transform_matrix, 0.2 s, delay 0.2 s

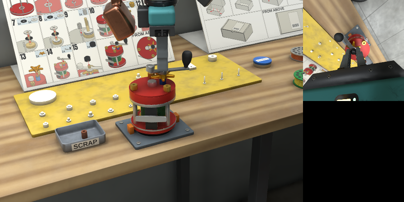R 577 278 148, 0 0 -100, -73 69 0, 17. Base. Camera -62 898 515, 66 -60 -45, -69 -73 -3
matrix: -0.686 -0.727 -0.001 0.577 -0.727 0.686 0.002 0.278 -0.001 0.002 -1.000 0.148; gripper: 0.017
base: 0.000 0.000 0.000

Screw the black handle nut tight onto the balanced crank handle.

matrix: -0.432 -0.902 -0.002 0.577 -0.902 0.432 0.000 0.278 0.001 0.002 -1.000 0.147; gripper: 0.032
